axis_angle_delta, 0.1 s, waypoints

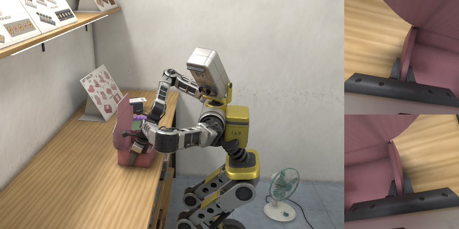R 421 -3 29, 42 1 -91, 3 -100 0, 10. L 417 228 28, 41 2 -91, 3 -100 -1, 10. Base. Camera -35 1634 863, 16 -91 -37, -98 -18 0

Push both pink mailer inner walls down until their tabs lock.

right position: 1.8 -4.2 -0.3; rotation: -0.42 -0.78 0.46 1.6; gripper: 0.8
left position: 0.6 -4.3 -0.5; rotation: 0.19 -0.96 0.19 1.7; gripper: 0.8
base: 0.0 0.0 0.0
